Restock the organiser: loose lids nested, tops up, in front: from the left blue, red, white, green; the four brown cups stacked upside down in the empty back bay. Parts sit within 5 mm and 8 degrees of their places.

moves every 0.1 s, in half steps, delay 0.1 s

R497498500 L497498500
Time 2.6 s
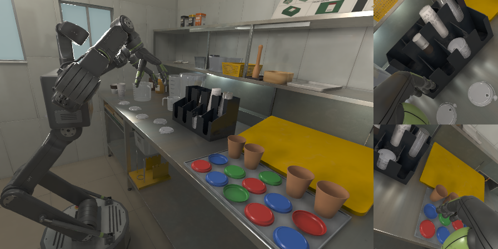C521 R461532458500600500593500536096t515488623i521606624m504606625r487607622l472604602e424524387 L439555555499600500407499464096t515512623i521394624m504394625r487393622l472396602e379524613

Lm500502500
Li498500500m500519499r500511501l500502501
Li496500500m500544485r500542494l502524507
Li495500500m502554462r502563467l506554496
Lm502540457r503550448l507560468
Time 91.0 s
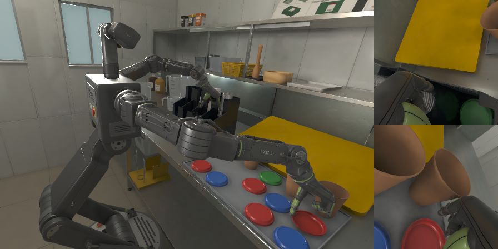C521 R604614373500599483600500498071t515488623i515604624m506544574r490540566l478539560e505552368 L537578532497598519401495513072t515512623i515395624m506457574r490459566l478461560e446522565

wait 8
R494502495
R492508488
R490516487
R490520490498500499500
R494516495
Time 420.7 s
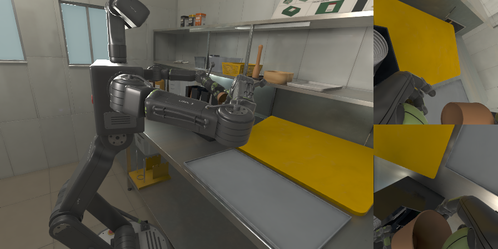C521 R550552483477506597526597501083t515499625i524598626m506596626r490541562l478539556e527540365 L547553517500516401410458493051t515498624i515408626m506457574r490459566l479461559e447538573

L504508463
L504506457497500500500
L501504457
L500500464
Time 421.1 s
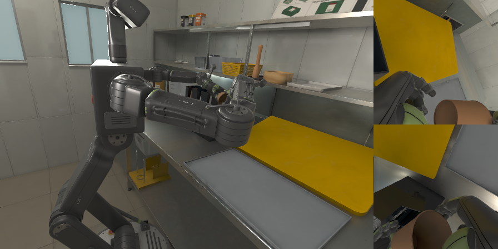C521 R550553483477506597526597501083t515499625i524598626m506596626r490541562l478539556e527540365 L548555510499514401410458494051t515498624i515408626m506457574r490459566l479461559e449539573

L501498473
L501498480
L499498489
hold
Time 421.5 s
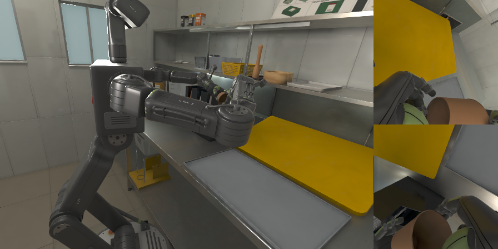C521 R550552483477506597526597501083t515499625i524598626m506596626r490541562l478539556e527540365 L548555505499514401410458494051t515498624i515408626m506457574r490459566l479461559e451539572

hold
hold
Lt500495500i500503500
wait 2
Lt500496500i500503500
Lt500496500
Lt500496500i500503500
Lt500496500i500503500
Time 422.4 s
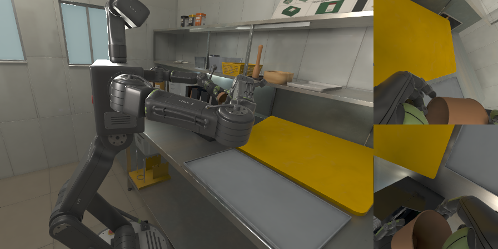C521 R550552483477506597526597501083t515499625i524598626m506596626r490541562l478539556e527540365 L548555505499514401410458494041t515491624i515413626m506457574r490459566l479461559e451539572

hold
Lt500497500i500503500
Lt500497500i500503500
Lt500502500
Lt500499500i500501500m500500499r500500499l500500499
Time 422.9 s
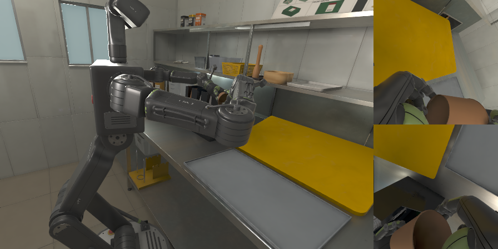C521 R550553483477506597526597501083t515499625i524598626m506596626r490541562l479539556e527540365 L548555505499514401410458494036t515488625i515416626m506457574r490459566l479461559e451539572

Lm500500498r500500498l500500498
Lt500497500m500500497
Li500501500r500500498
Lm500500498l500499499
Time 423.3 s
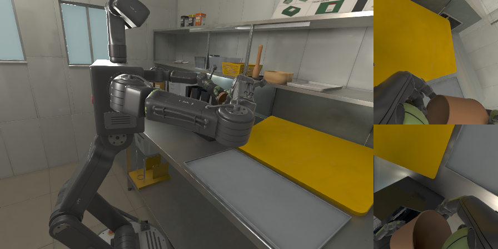C521 R550552483477506597526597501083t515499625i524598626m506596626r490541562l478539556e527540365 L548555505499514401410458494036t515488625i515416626m506457571r490459563l479460557e451539572

Li500502500
R497498500t500501500
Rt500501500i500500501m500499500
Rt500498500i500502500m500502500 Lr500500499
Rt500496500i500504499m500505500
R498498496t500490499i500506499m500510500r500500501l500500501
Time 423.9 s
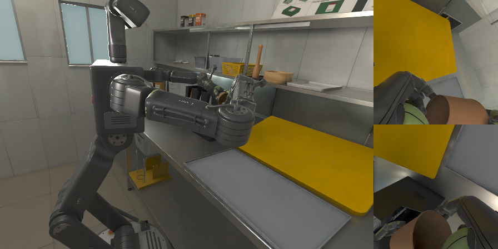C521 R550553483477506597526597501088t515497625i524600626m506599626r490541562l478539556e527540366 L548555505499514401410458494036t515488625i515417626m506457571r490459562l479460557e451539572

Ri500506499m500508500r500500502l500500502
R499498489
R498498480t500497499r500500502l500500502 L497496500
R501498467 L498496506
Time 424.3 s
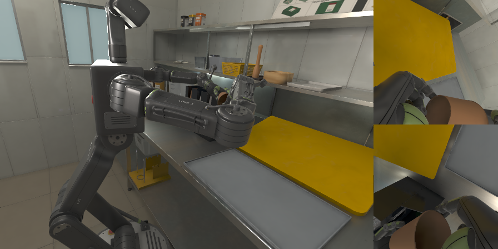C521 R550552482477506597526597501096t515489623i524605625m506606626r490541564l478539558e527540365 L548555505499514401410458494036t514488625i515417626m506457571r490459562l479460557e451539572

R503498451t500499500r500499501 L496494515501500498500t501498500
R507492444498498496500l501500500 L494482521507502498500
R511482448495492493500e487482472 L493462525514502498500
R524472458490486487500e498478493 L488438528522504497500t500498500
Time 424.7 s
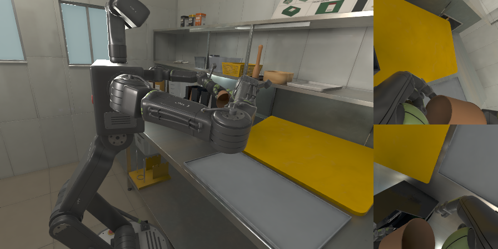C521 R551551470475508597528596500096t515488623i524604625m506606626r490540566l479539559e522539356 L547552509499519402409459493036t515487625i515417626m506457571r490459562l479460557e450537572

R537466466485482480500m500500499e508474512 L482420529531506497500
R547466471482478475500e516474525 L478412531535506495500e496430499
R549474470480476477500e516476531 L471416536537508496500e493434497
R552476467482476475500 L465414544537508496500
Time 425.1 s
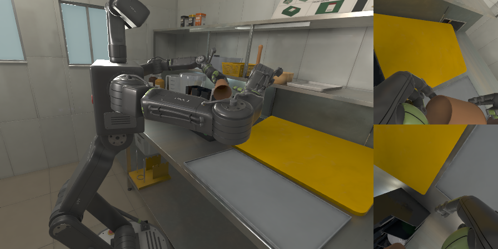C521 R559546464465522591542591494096t515488623i524604625m506606625r490540566l479539559e524535358 L544537515496539408408463489036t515487625i515417626m506457571r490459562l479460557e448527573

R550484466480478474500 L463424550537508496500
R552486464480478474500 L459428554538508494500
R550488463482478475500 L457436557538508494500
R547490461480476477500 L456444562537506496500
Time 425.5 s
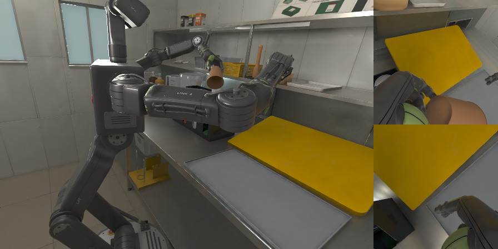C521 R571544455455544578561579490096t515488623i524604625m506606625r490540566l479539559e527529366 L535521529493566425405472484036t515487625i515417626m506457571r490459562l479460557e444513572

R545492459479476475500 L455452566537506496500e484462495
R541494458480476474500 L454460571539508496500e481466495
R538496456482478475500 L454468573539508496500e480474497
R536496452482478475500 L454476573537508496500t499498500
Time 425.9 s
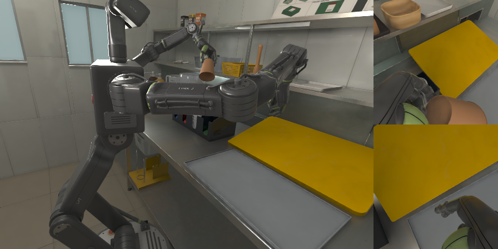C521 R581544445453563561576565491096t515488623i524604625m506606625r490540566l479539559e529524370 L526513546492584447404480482036t515487625i515417626m506457571r490459562l479460557e439506572

R532496451482476475500 L456486575537508496500
R526498449482476475500 L457494576537508496500i501502500
R522500446480476474500 L459500577538506494500t500498500
R519502444480478474500 L460508578539506496500
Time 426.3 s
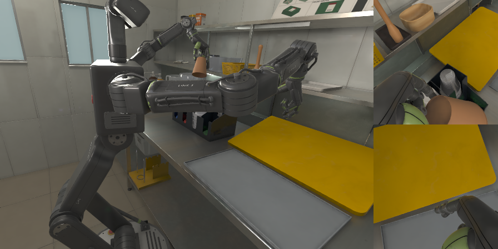C521 R587544433457580543587549497096t515488623i524604625m506606625r490540566l479539559e528522370 L517512564494596472402489483035t514487625i516417626m506457571r490459562l479460557e433506573

R512502443482478475500e489490476 L464516577538508497500e465508508
R508502442482476475500 L469524577537508496500t501498500
R503504441482476475500 L472530577535506495500
R498506442482476475500 L476536581534506496500
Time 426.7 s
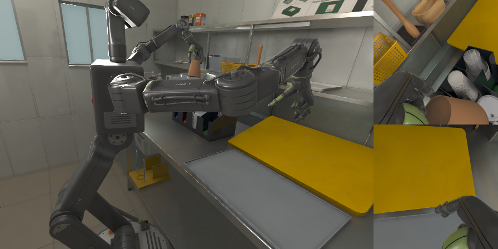C521 R590546421467592524595532507096t515488623i524604625m506606625r490540566l479539559e525521362 L511518582496600499401496486035t515487625i516417626m506457571r490459562l479460557e425510575

R493506441480476477500 L483542586531506497500
R489506440480478477500 L491546588522504497500
R485506442482478475500 L502548591515502497500i499502500
R481506441482476475500 L515544587
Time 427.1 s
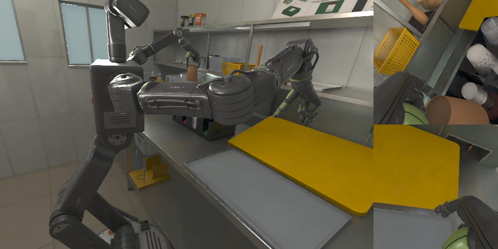C521 R589547407483598505597516520096t515488623i524604625m506606625r490540566l479539559e519523352 L510528602499599516401500489035t515487625i516417626m506457571r490459562l479460557e422515577

R479508440482476475500 L526540580504500498500e537498499
R478508438480478477500 L532530562503500500500e543492494
R472510436482480478500 L527518542
R468510431487482482500 L518508522
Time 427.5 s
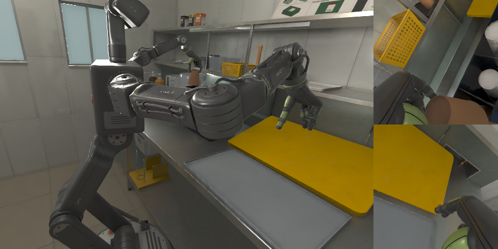C521 R585550394501599489594503534096t515488623i524604625m506606625r490540566l479539559e509526339 L516535617499598517401500490035t515487625i515417626m506457571r490459562l479460557e429515576

R466510424492488488500
R467508430495494493500 L500496497
R473506448
R487504469
